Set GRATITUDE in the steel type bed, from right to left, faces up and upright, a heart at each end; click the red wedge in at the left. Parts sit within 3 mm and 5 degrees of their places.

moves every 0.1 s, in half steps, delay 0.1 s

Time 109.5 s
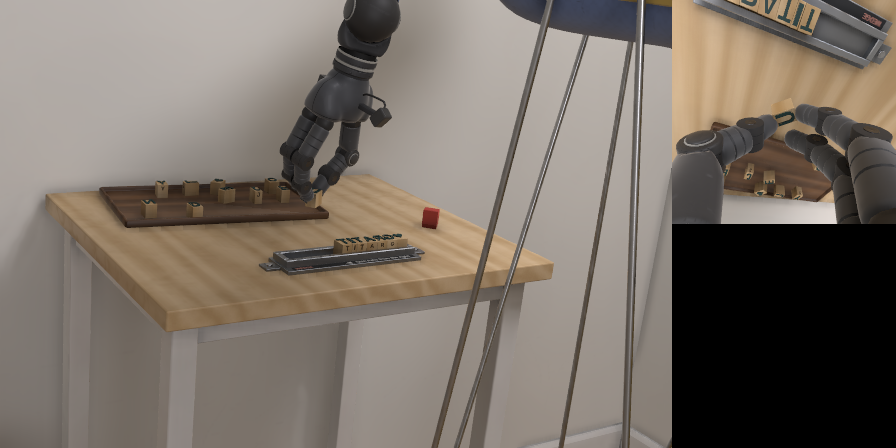C516 R497590614475597507438489422012t500481676i515521678m485512676e592457672

R520506435497412499500e515496503
R521508437497416499500e503498501
R518512440498426501500e493502499
R516512449498442501500
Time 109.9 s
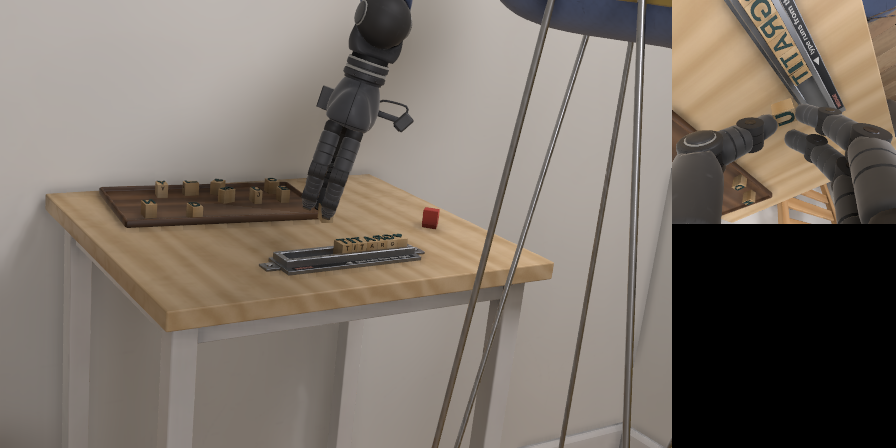C516 R501592601476597490496489401012t500481676i515521678m485512676e594456673

R513512461497466499500
R509510475499484498500
R506504486
hold
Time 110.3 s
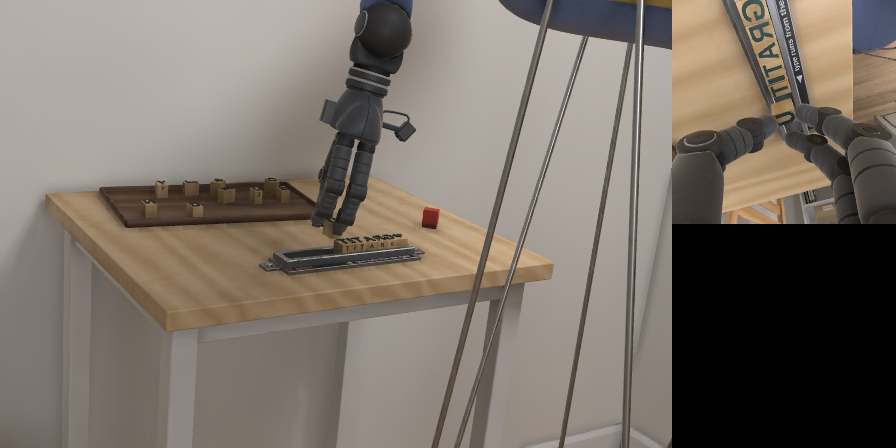C516 R503595593479597484519488402012t500481676i515521678m485512676e591458672

hold
R501502497498502501500
R501508497
R501516497501502502500
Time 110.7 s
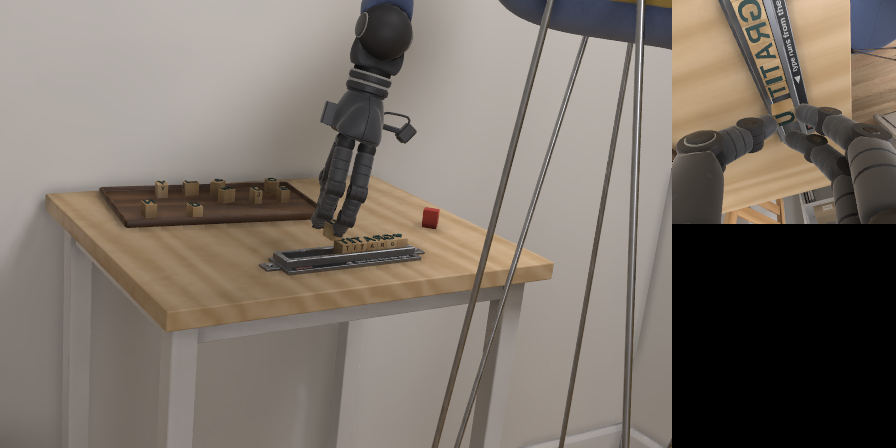C516 R503595593479596484518488402012t500481676i515521678m485512676e591458672

R503518496501504502500
R503520496
R501516497
R502510499
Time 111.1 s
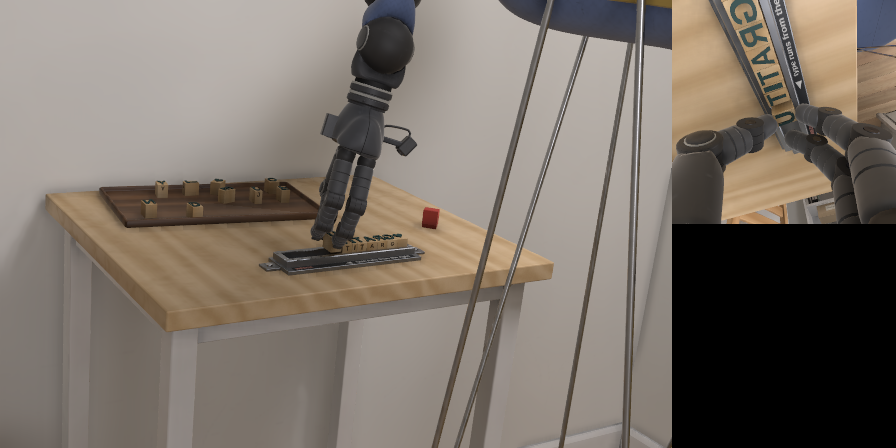C516 R503600593478596484516488402012t500481676i515521678m485512676e591461671

R504506500
R504506500
hold
hold
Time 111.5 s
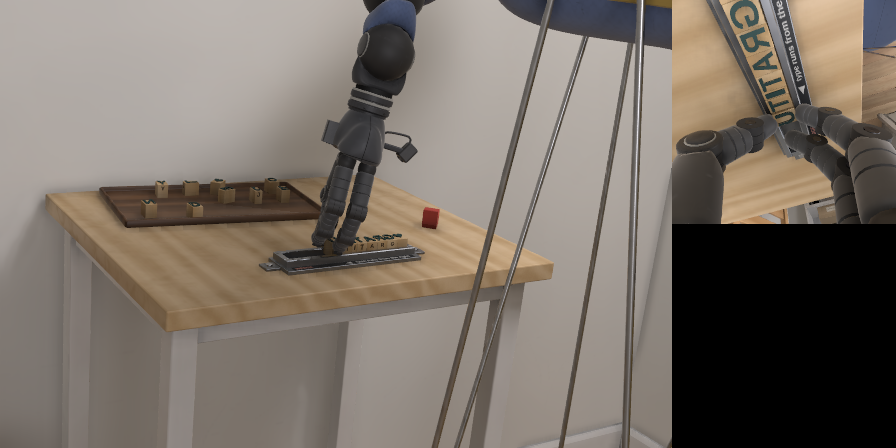C516 R504602594478596484516488402012t500481676i515521678m485512676e592462671

R500498496
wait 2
Rt500504499i500493498
Rt500501500i500498500
Rt500499500i500501500m500501500
Rt500498500i500502500m500503500
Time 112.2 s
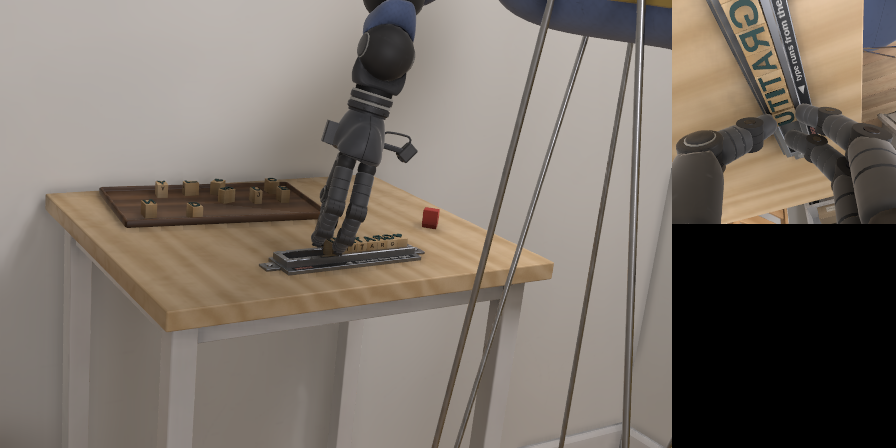C516 R504602593478596485516488402013t500481676i515521678m485512676e592462671

Rt500497499i500503499m500504500
R501498497t500497499i500504499m500504500
Rt500497500i500503500m500504500
Ri500500501m500506501
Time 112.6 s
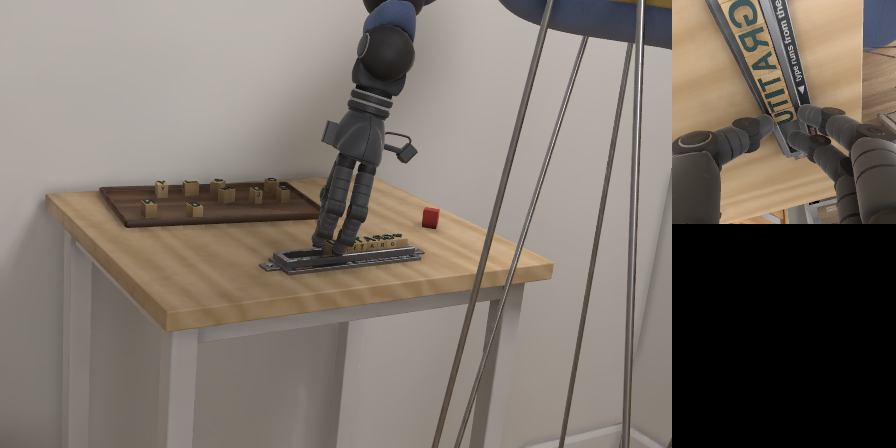C516 R504602593478596484516488402020t500477676i515524677m485516676e591462671

R501494497t500498501m500506502
R501484497m500506502
R496470500502498499500e501480506
R478456514504492498500e483466507
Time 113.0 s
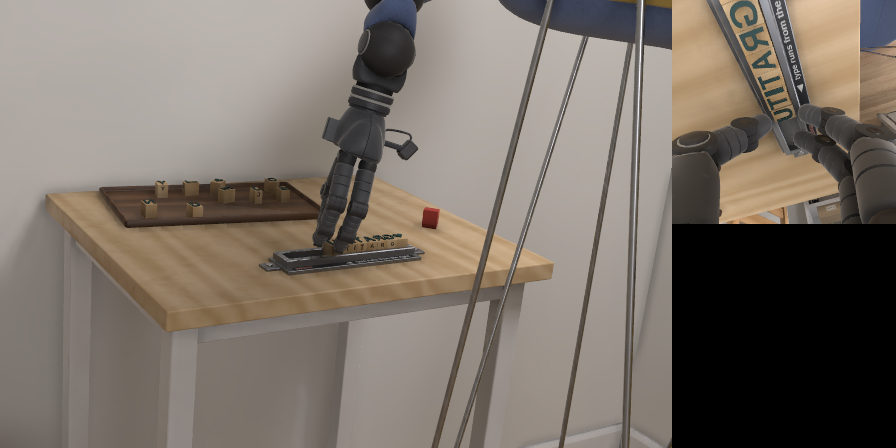C516 R504600593478596484517488402025t500475676i515524678m485522678e592462671

R453448530507482496500t500499500
R425460547511470494500m500501500
R405480560515460490500e400468492
R393492566517454489500e380470483
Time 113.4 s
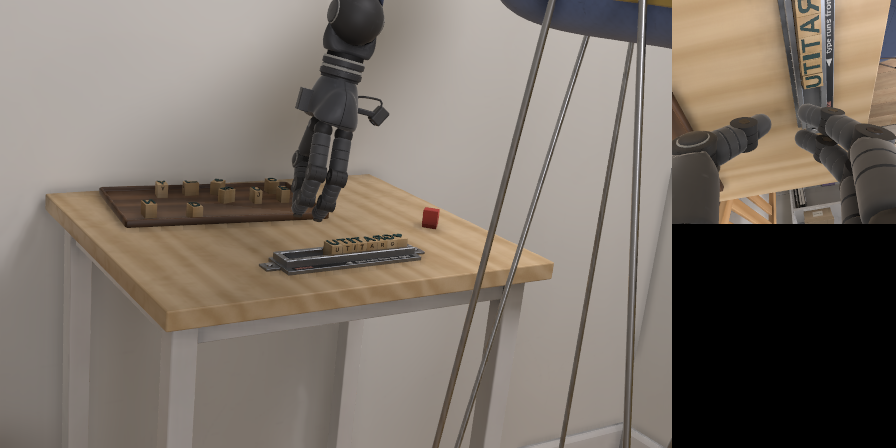C516 R492591602483598487532493406027t500475676i515524678m485524678e584455672

R390496566514452488500e375474474
R394498566514454488500e378478468
R396500565512456489500e380478462
R408506556510460490500
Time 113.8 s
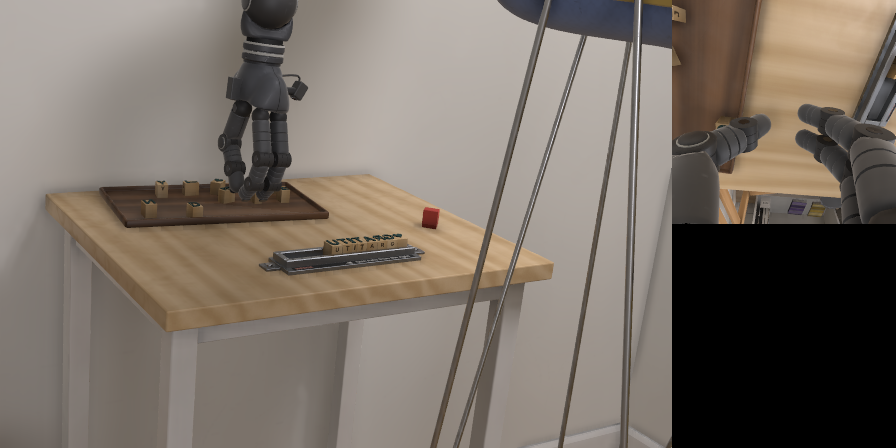C516 R470592617495600492562497422027t500474676i515524678m485524678e558449668

R423510546509468491500
R446512531506480494500
R469510519
R489506508
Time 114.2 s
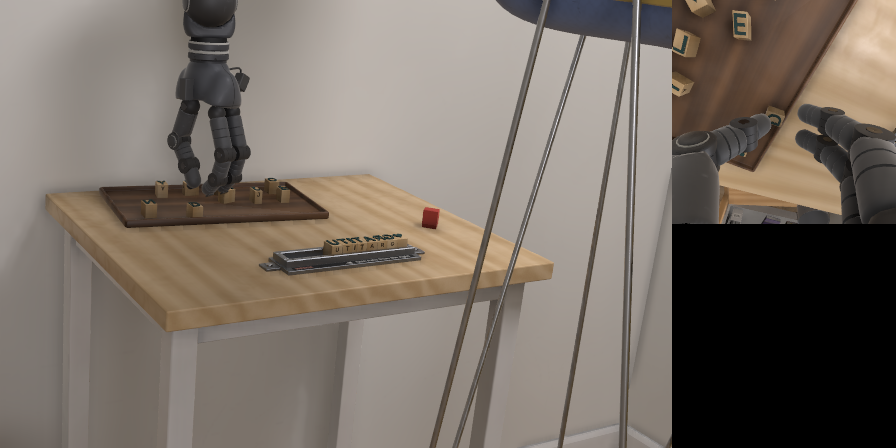C516 R455594627502600495577495436027t500474676i515524678m485524678e539447661

hold
hold
hold
R499504498
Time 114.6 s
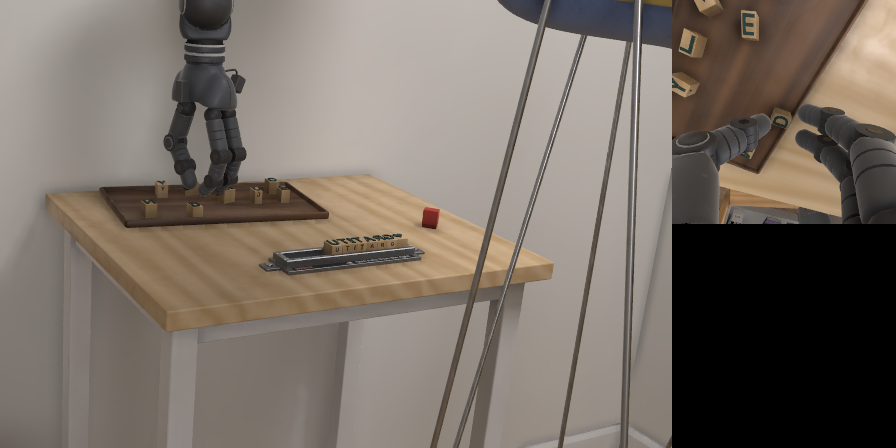C516 R454595627502600496577496436027t500474676i515524678m485524678e538448660

R497514499503498501500
R499522498
R500528496
R500524496
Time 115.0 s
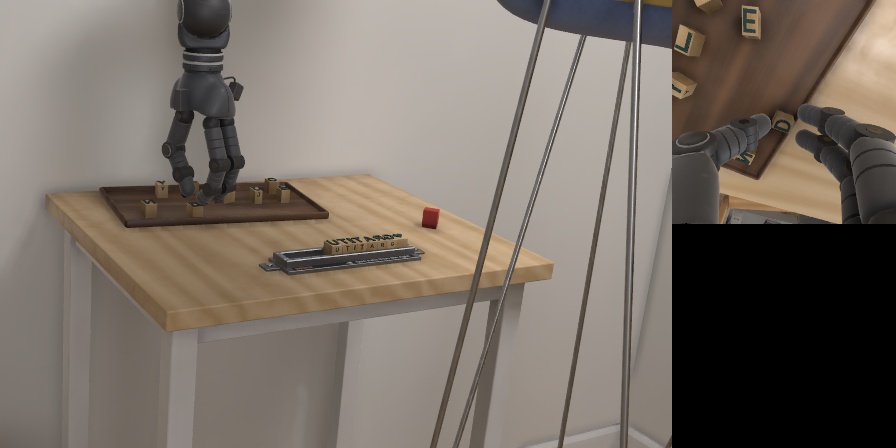C516 R454599628502600497577497436027t500474676i515524678m485524678e536449659

R501516497
R499506498
hold
hold
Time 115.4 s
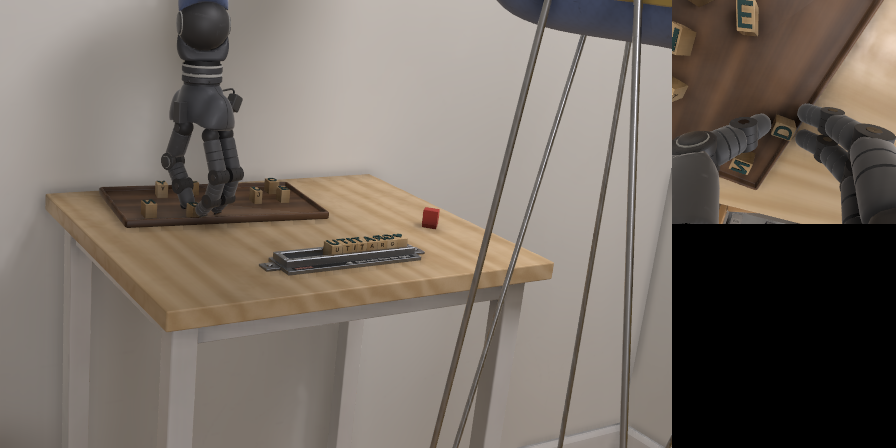C516 R454603628502600497577497436027t500474676i515524678m485524678e536452658

hold
Rt500505500i500495500m500495500
hold
Ri500494500m500495500
Rt500505500i500494500m500495500
Rt500502499i500499499m500498499
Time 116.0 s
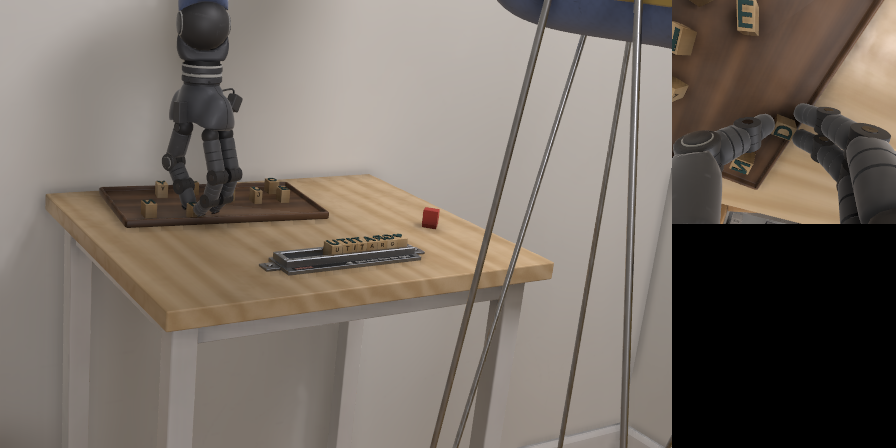C516 R454603628502600497577497436019t500478677i515519678m485520678e536452658

Rt500504498i500498498m500496498
Rt500507497i500497498m500494497
hold
R501490497m500493498
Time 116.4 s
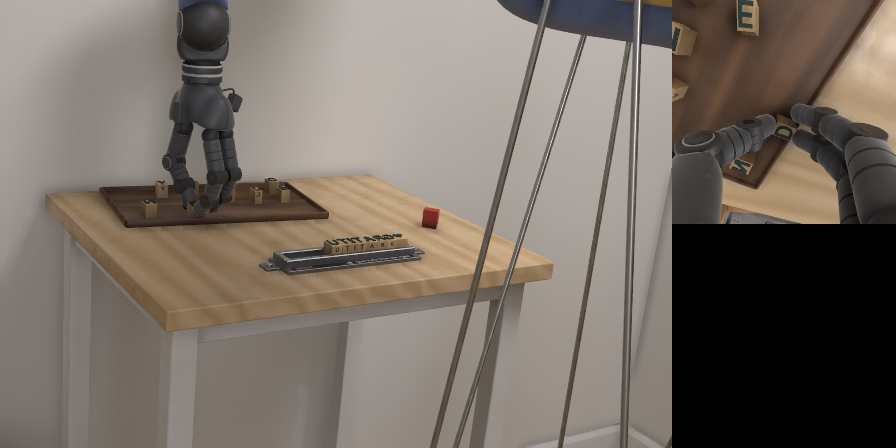C516 R454603628502600497577497436015t500480676i515516677m485520678e536452658

R501478497i500498500
R508460494500508500500m500492498e509480509
R519444485500522500500e523472517
R531446477500544500500
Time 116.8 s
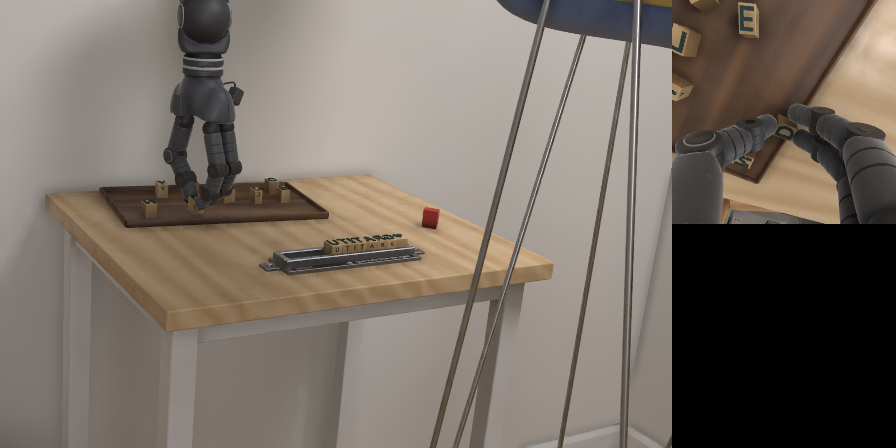C516 R454599627502600497576497435013t500481676i515513676m485520678e537450659

R544462467500568500500
R549478460500584500500
R551490459499590498500e546530514
R549496460499590498500e540528511
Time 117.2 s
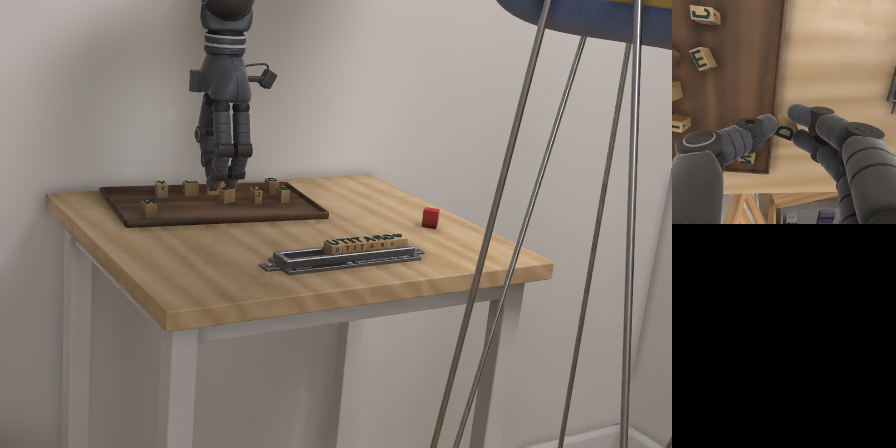C516 R462590621499600497539497408013t500481676i515513676m485520678e547450664

R546498459500590500500e539528509
R545498460500588500500e539528509
R546498459500588500500e535528506
R545498462502586499500
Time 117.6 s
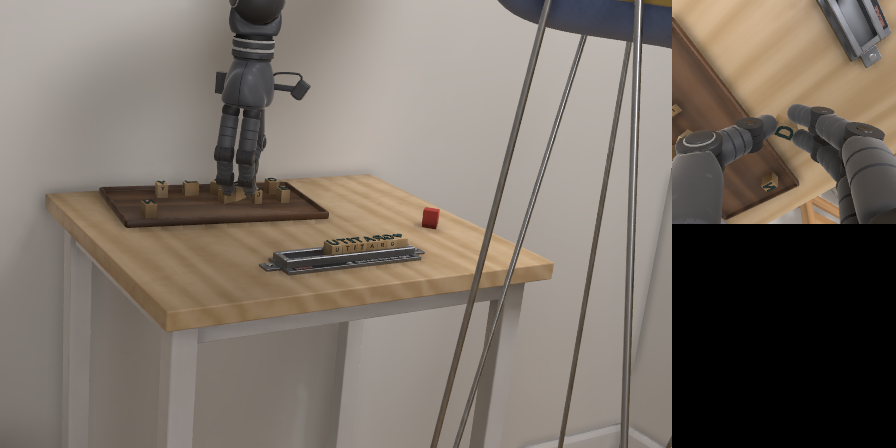C516 R472590613498600497474497404013t500481676i515513676m485520678e556455666

R543498461500586500500
R540498460500588500500
R542498464500586500500e521522500
R540498465500586500500e518520500
